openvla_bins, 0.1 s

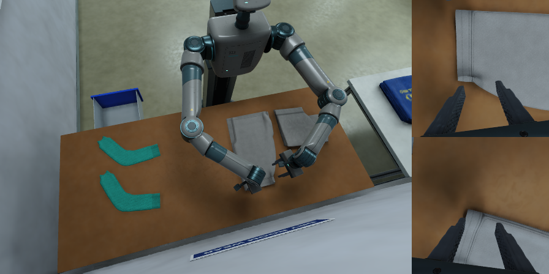R 221 249 1114, 4 33 94, -38 -87 32, 58. L 397 182 1133, -14 36 92, -37 -88 29, 60. Base. Camera 2034, 4 -39 -92

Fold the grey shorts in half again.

134 131 132 128 131 134 116 126 137 132 127 129 134 119 128 128 128
